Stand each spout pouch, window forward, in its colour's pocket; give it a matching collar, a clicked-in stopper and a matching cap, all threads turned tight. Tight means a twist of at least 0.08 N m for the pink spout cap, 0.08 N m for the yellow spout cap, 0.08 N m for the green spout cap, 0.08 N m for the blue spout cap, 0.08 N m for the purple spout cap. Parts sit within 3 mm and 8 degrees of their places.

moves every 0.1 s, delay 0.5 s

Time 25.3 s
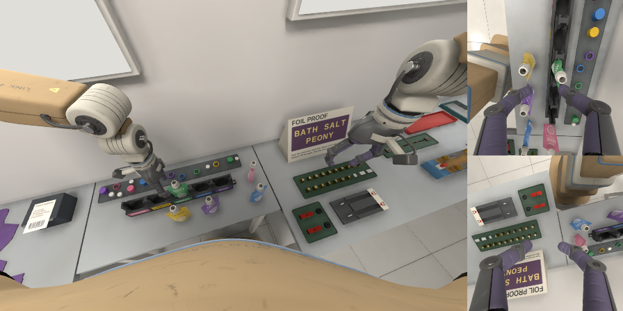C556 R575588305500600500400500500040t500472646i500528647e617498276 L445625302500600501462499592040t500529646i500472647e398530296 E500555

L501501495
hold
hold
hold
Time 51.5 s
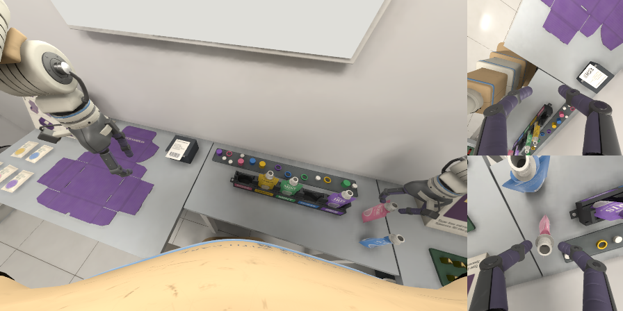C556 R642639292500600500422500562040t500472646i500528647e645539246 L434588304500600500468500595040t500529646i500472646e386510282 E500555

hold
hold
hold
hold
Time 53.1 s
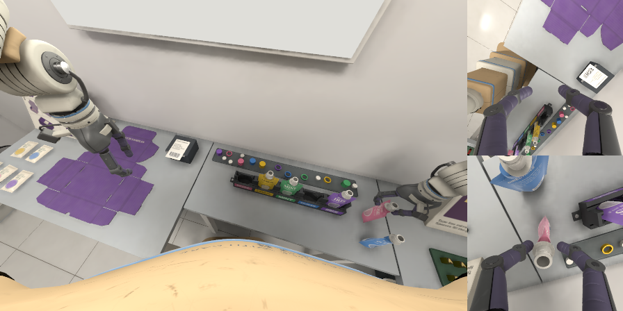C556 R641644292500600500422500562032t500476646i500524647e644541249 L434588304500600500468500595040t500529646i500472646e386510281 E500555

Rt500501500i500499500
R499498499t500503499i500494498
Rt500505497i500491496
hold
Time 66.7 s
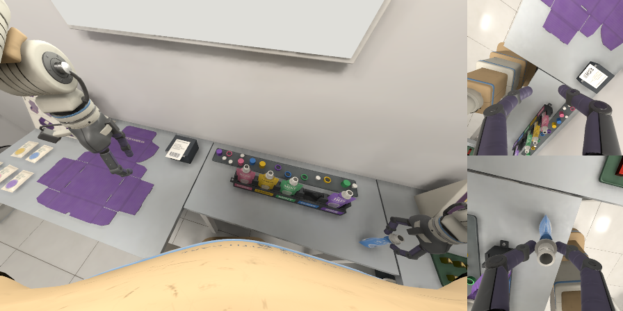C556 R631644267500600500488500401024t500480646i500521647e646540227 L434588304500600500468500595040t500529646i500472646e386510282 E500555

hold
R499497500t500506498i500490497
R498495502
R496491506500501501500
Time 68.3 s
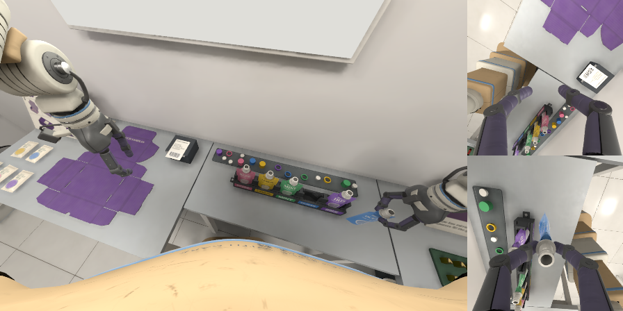C556 R615625283487599503479500402015t500484646i500516646e646539234 L434588304500600500468500595040t500529646i500472646e386510282 E500555

R470499527e490496538
R476505525e489497536
R483507521e489499529
R489508514e493502520
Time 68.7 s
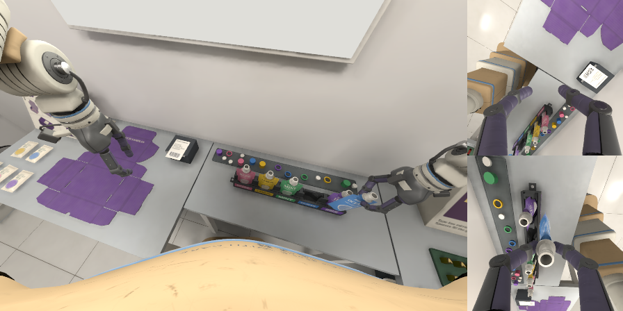C556 R599616292478597506474500404015t500484646i500516646e645538244 L434588304500600500468500595040t500529646i500472646e386510282 E500555

R495505508
R498502504
hold
hold
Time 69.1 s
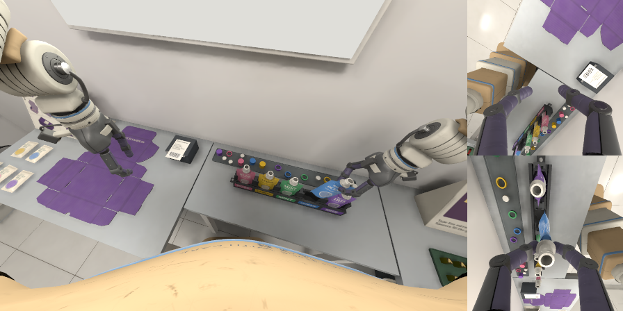C556 R588616303476597507472500404015t500484646i500516646e641537259 L434588304500600500468500595040t500529646i500472646e386510281 E500555

hold
R501505501499498500500
R503511502499497500500
R505515501499498500500
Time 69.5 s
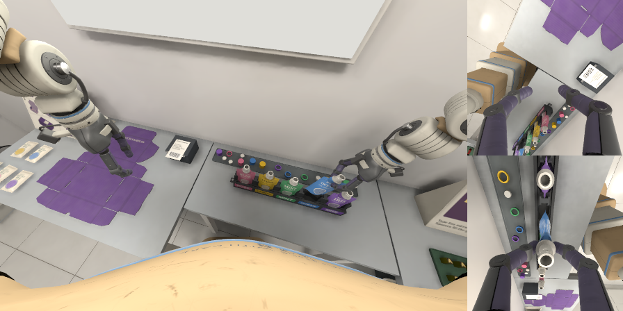C556 R586619306476597507472500404015t500484646i500516646e639538265 L434588304500600500468500595040t500529646i500472646e386510281 E500555

R504516499500499499500
R498517499499500495500
R492518500498500490500
R487521502496500487500
R487523503495500485500
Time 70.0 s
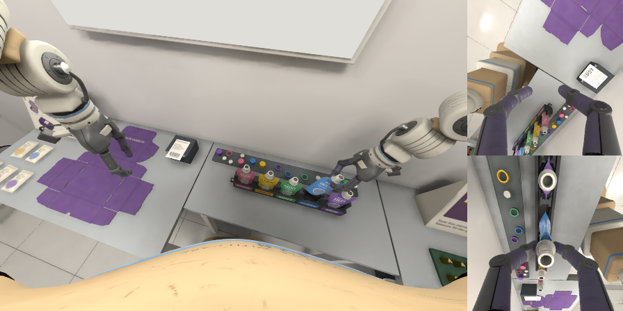C556 R587621307476597505475499403015t500484646i500516646e639538266 L434588304500600500468500595040t500529646i500472646e386510281 E500555

R489522502496500487500
R493519500498500491500
R497515499
R499511499
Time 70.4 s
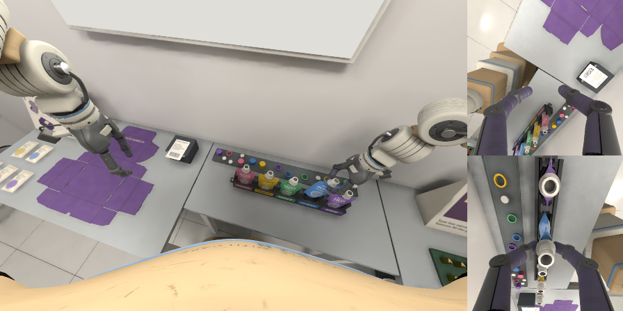C556 R586630308484599503475499403015t500484646i500516646e633542275 L434588304500600500468500595040t500529646i500472646e386510282 E500555

R500506499
hold
hold
R500500498500499499500t500504499i500495499
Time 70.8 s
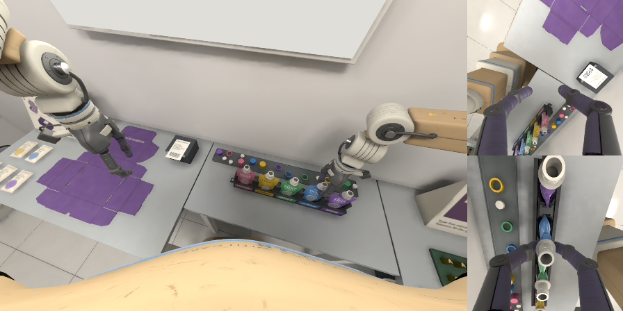C556 R583639308500600497475497403015t500484646i500516646e623546285 L434588304500600500468500595040t500529646i500472646e387510281 E500555

Rt500501500i500498500
Rt500499500i500501500
R500499499t500497500i500503500
Rt500495500i500505500
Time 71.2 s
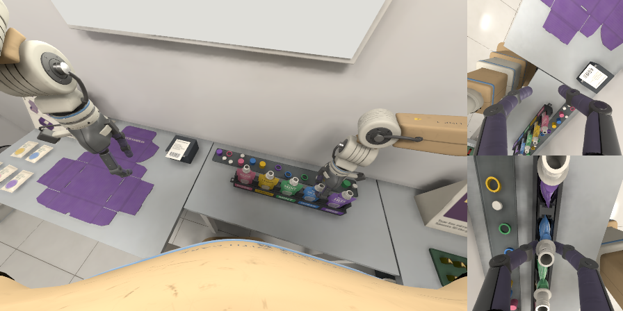C556 R583642309500600498475498403015t500485646i500516646e623547286 L434588304500600500468500595040t500529646i500472646e386510281 E500555

R500497499t500487500i500512500
R500486499t500489500i500510500
R500473499t500493500i500507500e503480500
R499460498500496500500e502471501
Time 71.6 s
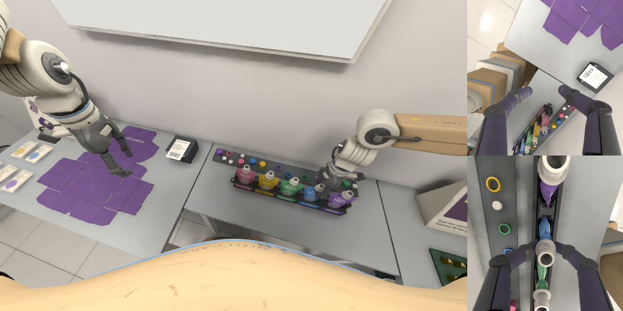C556 R583642308501600498476498403017t500483646i500517647e623547286 L434588304500600500468500595040t500529646i500472646e387510281 E500555

R499454500500490500500
R502467518500479500500
R506489538500470501500
R508515547500466501500
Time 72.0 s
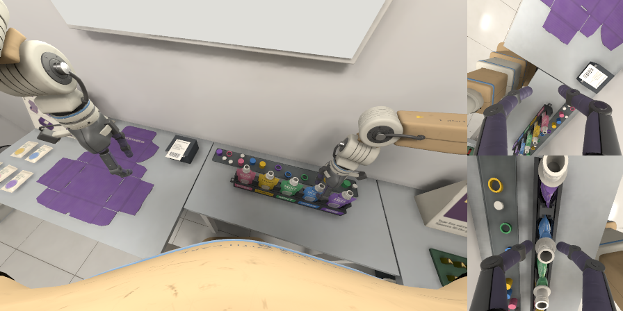C556 R583639308501600498476498403038t500472646i500527647e623547286 L434588304500600500468500595040t500529646i500472646e386510281 E500555

R508532545501465501500
R507545536502464500500
R506550526502465500500
R505551517502467501500
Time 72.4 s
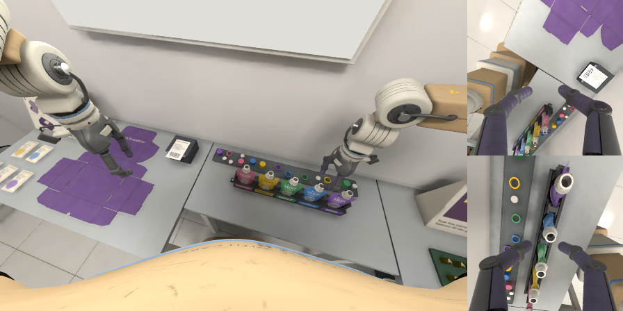C556 R584625316501600498502498400040t500471646i500528647e622536288 L434588304500600500468500595040t500529646i500472646e387510282 E500555

R503547511502472501500
R501538505502479500500
R500529501502485500500
R500515499
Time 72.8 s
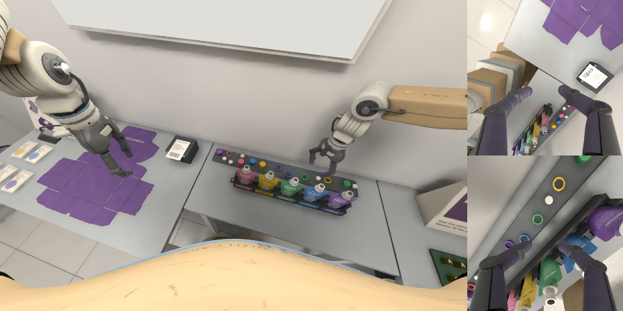C556 R587642331500600498549498413040t500471646i500528647e612544294 L434588304500600500468500595040t500529646i500472646e386510281 E500555

R500505499501498500500
R500500499
hold
hold
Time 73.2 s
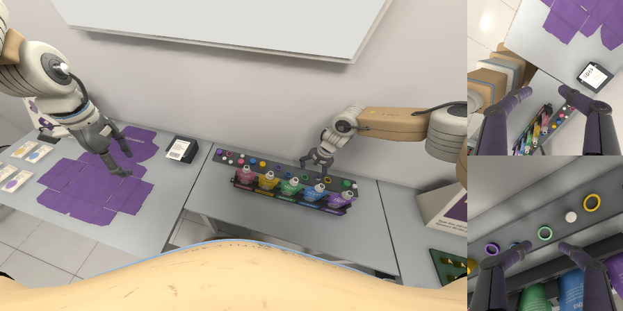C556 R588658335500600499574499433040t500471646i500528647e605553297 L434588304500600500468500595040t500529646i500472646e386510281 E500555

hold
R500499498
hold
hold
hold
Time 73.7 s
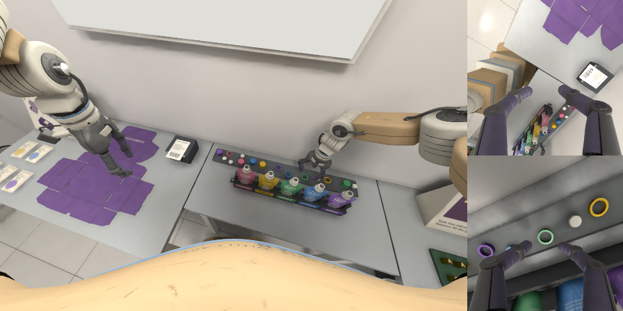C556 R588660335500600500575500434040t500471646i500528647e605554297 L434588304500600500468500595040t500529646i500472646e386510281 E500555

R500503499
R501509499
R500513499
R500515499501500500500
R500513499
R500510498
R500505499
R500502499
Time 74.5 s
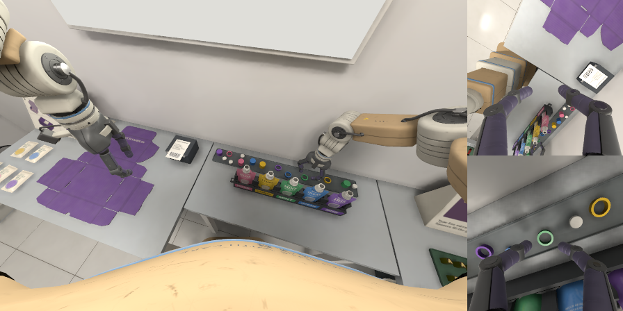C556 R588663335500600500575500434040t500471646i500528647e603557297 L434588304500600500468500595040t500529646i500472646e386510281 E500555

hold
hold
R501501498t500505500i500496501
hold
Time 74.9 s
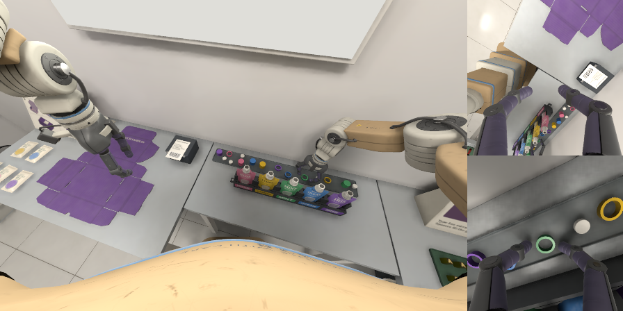C556 R588668335500600500575500434040t500471646i500528647e602560296 L434588304500600500468500595040t500529646i500472646e386510281 E500555

Rt500505500
Rt500505500i500495500
Rt500505500i500495500
Rt500505500
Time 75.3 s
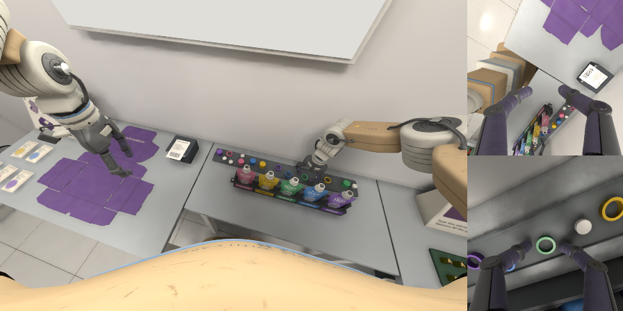C556 R588668335500600500575500434040t500472646i500528646e601560297 L434588304500600500468500595040t500529646i500472646e387510281 E500555

Rt500505500i500495500
Rt500501500i500498500
R500500498t500502499i500496499
R500493498t500502499i500495499
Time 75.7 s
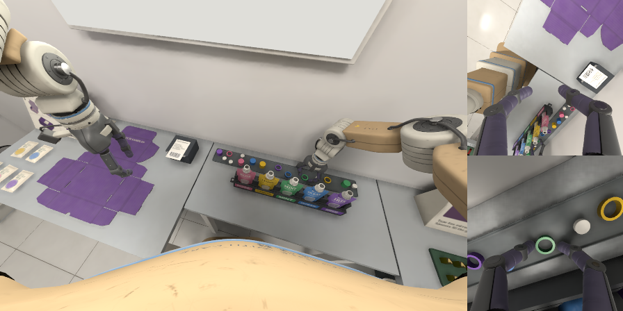C556 R588668335500600500575500434033t500477646i500527647e601560297 L434588304500600500468500595040t500529646i500472646e387510281 E500555

R500483498
R497468497
R492456494e514468501
R484449490
R478448485
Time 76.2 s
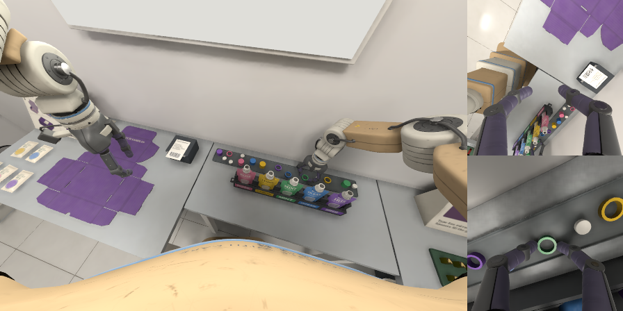C556 R588668335500600500575500434028t500480646i500525647e601560297 L434588304500600500468500595040t500529646i500472646e387510281 E500555

R472449482
R469451479
R466454476
R465459473
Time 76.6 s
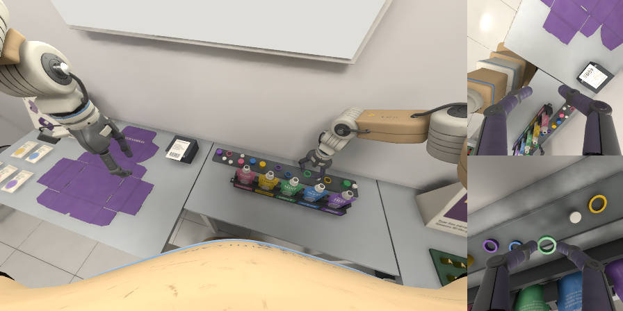C556 R585652333500600501575501434028t500480646i500525647e608548296 L434588304500600500468500595040t500529646i500472646e386510281 E500555

R465469471e485477507
R468479469e481479508
R476493472
R485502478
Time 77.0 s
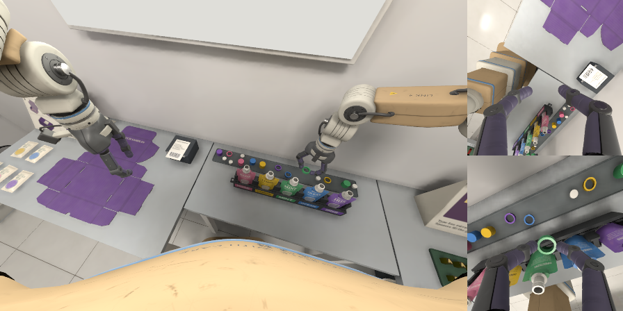C556 R572632325500600502575501434028t500480646i500525647e610537296 L434588304500600500468500595040t500529646i500472646e386510281 E500555

R494505487
hold
hold
hold
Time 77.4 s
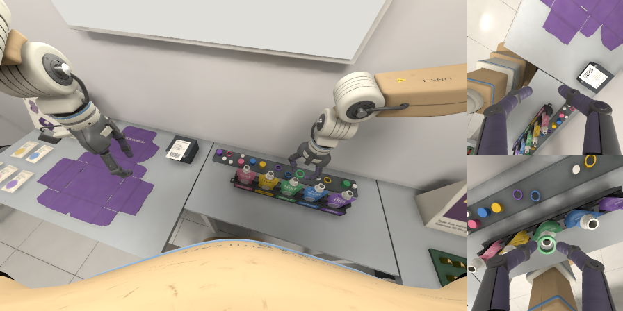C556 R560624314500600501575501434028t500480646i500525647e605530298 L434589304500600500468500595040t500529646i500472646e387510281 E500555

R504501504
R507504508
R507507508
R505508506
R503508503
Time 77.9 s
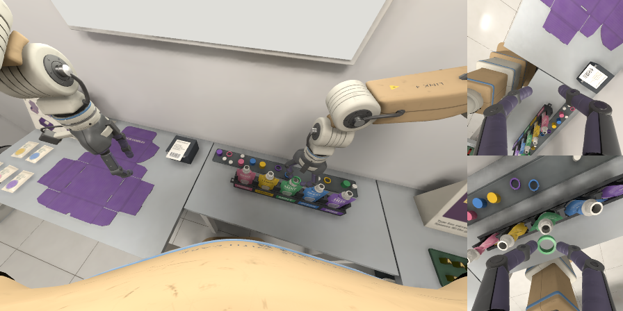C556 R558626311500600501575500434028t500480646i500525647e604531299 L434589304500600500468500595040t500529646i500472646e387510281 E500555

R501509500
R500513499
R500516499
R501514499
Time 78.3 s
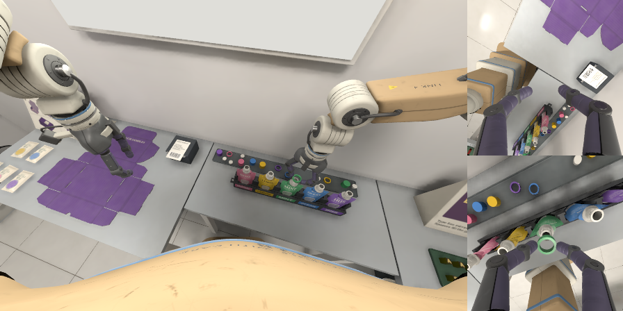C556 R560627314500600500575500434028t500480646i500525647e605532299 L434589304500600500468500595040t500529646i500472646e387510281 E500555

R501509498
hold
hold
R500499499
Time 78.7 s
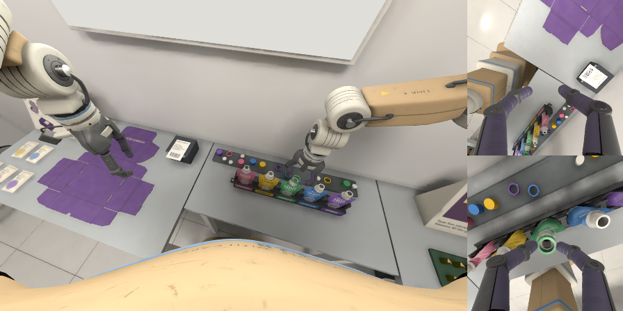C556 R561632315500600500575500434028t500480646i500525647e604536299 L434589304500600500468500595040t500529646i500472646e387510281 E500555

hold
Ri500497499
R500499499500499500500t500501500i500499500
Rt500499500i500501500
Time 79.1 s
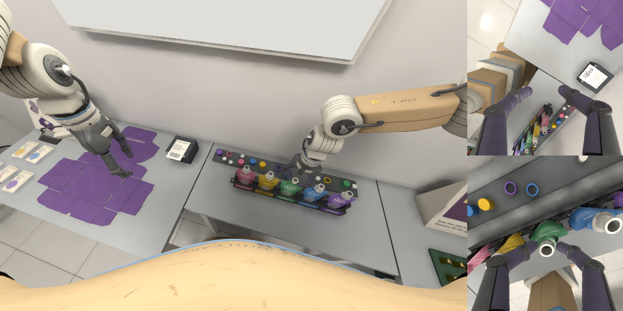C556 R561637315500600500575500434028t500480646i500525647e604539299 L434589304500600500468500595040t500529646i500472646e387510281 E500555

Rt500496500i500503500
R501497498t500494500i500505500
R501492499500499500500t500492500i500505500
R502488503500497500500i500501500
R507499518500491500500t500497500
R513516534500486500500
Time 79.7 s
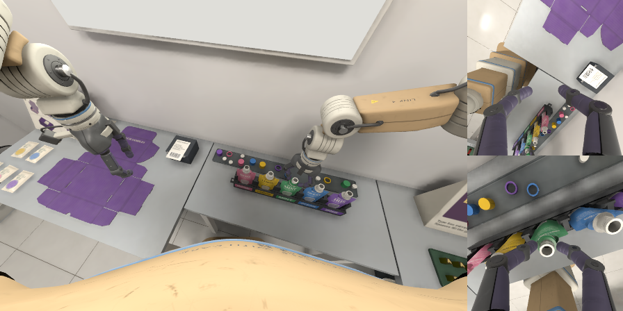C556 R561637315500600500576500435029t500480646i500525647e604539299 L434589304500600500468500595040t500529646i500472646e387510281 E500555

R516530542500483500500
R515536542500482500500
R512539533501482500500
R509539524501484500500
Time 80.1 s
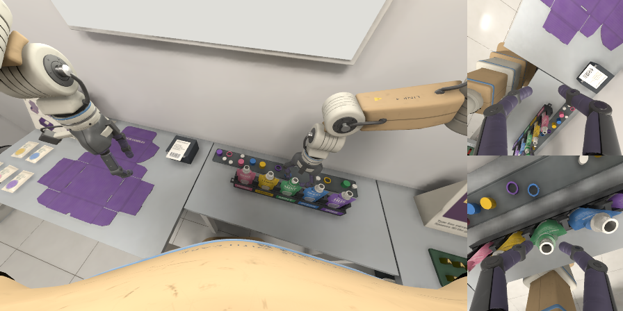C556 R561634316500600500578500437041t500472646i500529647e604537299 L434589304500600500468500595040t500529646i500472646e387510281 E500555

R505534514501488500500
R502525507502492500500
R501514501502495500500
hold
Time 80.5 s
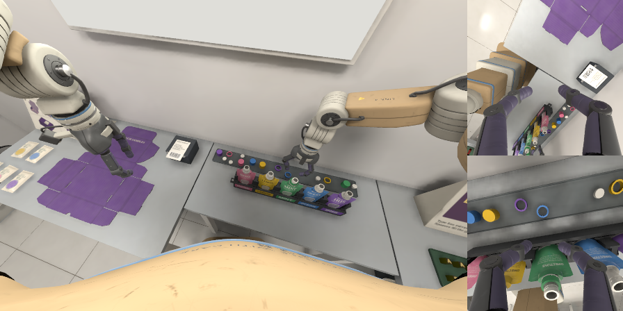C556 R566645331500600499589499455041t500471646i500528647e598543301 L434589304500600500468500595040t500529646i500472646e387510281 E500555

hold
R500499499
hold
hold
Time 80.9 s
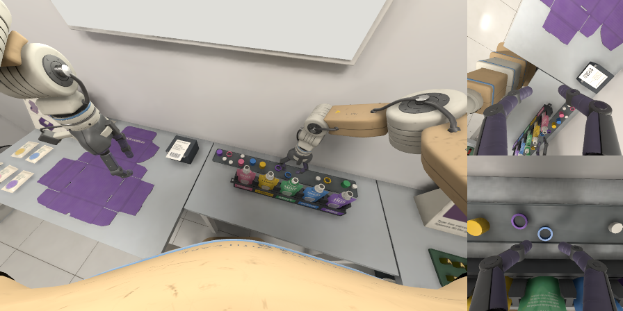C556 R569660338500600499596500472040t500471646i500528647e590553302 L434589304500600500468500595040t500529646i500472646e387510281 E500555

R500503499
R500509499
R500514499500500501500
R501515499
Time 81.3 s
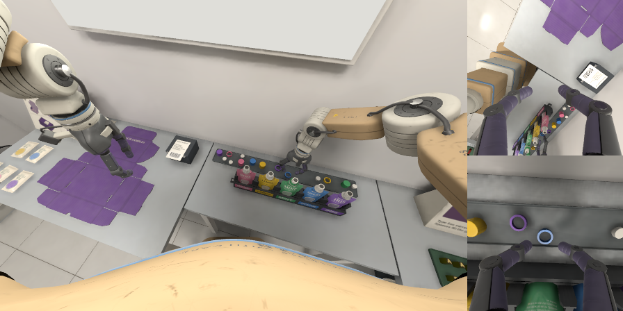C556 R569660338500600500596500473040t500471646i500528647e590554302 L434589304500600500468500595040t500529646i500472646e387510281 E500555

R501513499
R500510499
R500505499e496511498
R500502498
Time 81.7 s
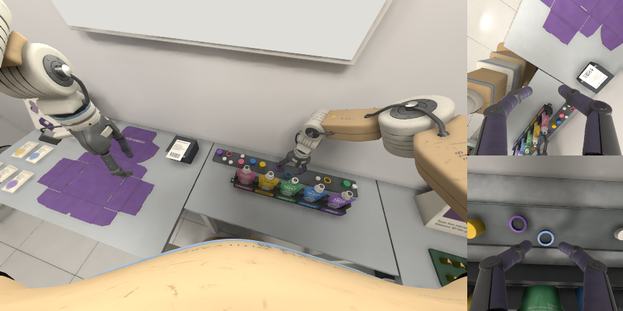C556 R569662339500600500596500473040t500471646i500528647e588555302 L434589304500600500468500595040t500529646i500472646e387510281 E500555

R501501498
hold
hold
Rt500506500i500496501
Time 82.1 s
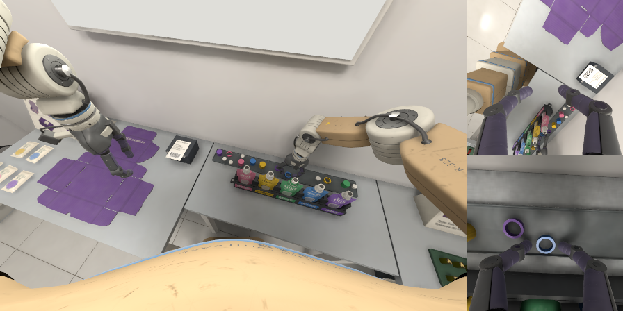C556 R569668339499600500596500473040t500471646i500528647e586560301 L434589304500600500468500595040t500529646i500472646e387510281 E500555

hold
hold
Rt500506500i500495500
Rt500506500i500495500
Ri500495500
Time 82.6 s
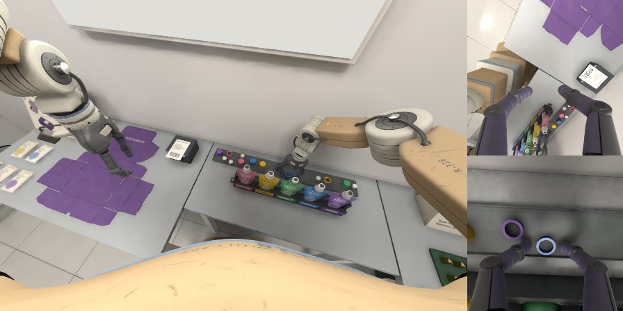C556 R569668339500600500596500473040t500471646i500528646e586561301 L434588304500600500468500595040t500529646i500472646e387510281 E500555

Rt500506500i500495500
Rt500502499i500497499
R501500497t500502499i500496499
R501493497
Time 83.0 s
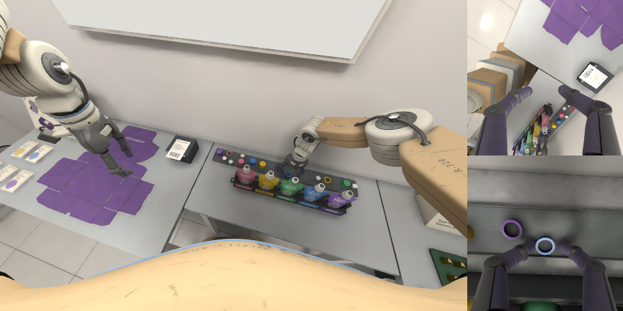C556 R569668339500600500596500473033t500477646i500527647e586561301 L434588304500600500468500595040t500529646i500472646e387510281 E500555

R501483497t500503499
R504468494
R507458488
R511451481
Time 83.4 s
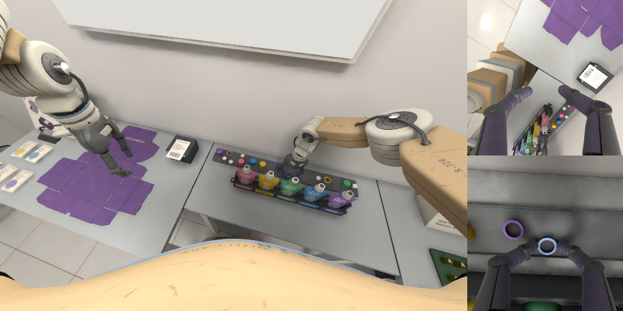C556 R569668339500600500596500473027t500481646i500525646e586561301 L434588304500600500468500595040t500529646i500472646e387510281 E500555

R514449475
R516449471
R517450467
R518454463
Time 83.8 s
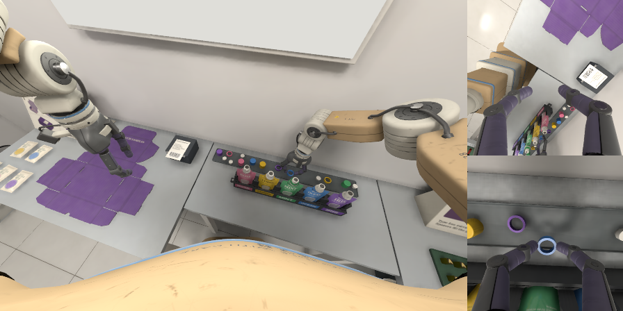C556 R570659337500600500596501473027t500481646i500525646e591556301 L434588304500600500468500595040t500529646i500472646e387510281 E500555

R517458459
R515467457
R512478458
R507492465
